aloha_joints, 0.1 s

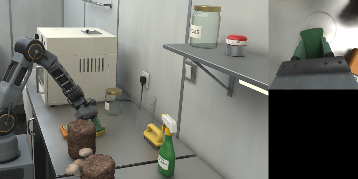R joints -25 22 120 120 -51 128, 479 54 927, 35 -57 -74, -85 -52 0, 46. Torso joints 470. Camera 62 -1427 1596, 37 88 -29, 93 -37 5
[-0.430, 0.390, 2.088, 2.101, -0.885, 2.232, 0.49, 0.470]

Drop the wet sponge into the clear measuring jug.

[-0.435, 0.449, 1.993, 2.127, -0.904, 2.196, 0.47, 0.470]
